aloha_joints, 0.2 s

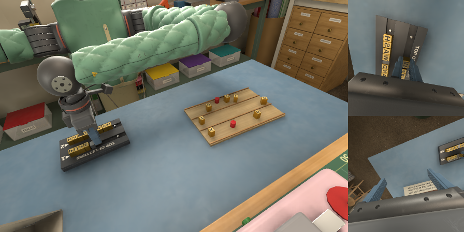R joints 114 67 -84 111 -71 112 -131, 632 -409 273, 0 0 -100, 0 100 0, 110. L joints 100 22 -92 106 99 -89 0, 682 -81 50, -1 1 -100, 99 12 -1, 17. Torso joints 455. Camera 1119 37 442, -72 22 -66, 36 93 -8
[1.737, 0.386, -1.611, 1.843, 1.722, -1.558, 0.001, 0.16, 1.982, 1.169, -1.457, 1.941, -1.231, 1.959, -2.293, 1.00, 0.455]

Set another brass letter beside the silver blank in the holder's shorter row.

[1.727, 0.387, -1.616, 1.848, 1.711, -1.551, 0.004, 0.09, 1.982, 1.169, -1.457, 1.942, -1.231, 1.959, -2.293, 1.00, 0.455]
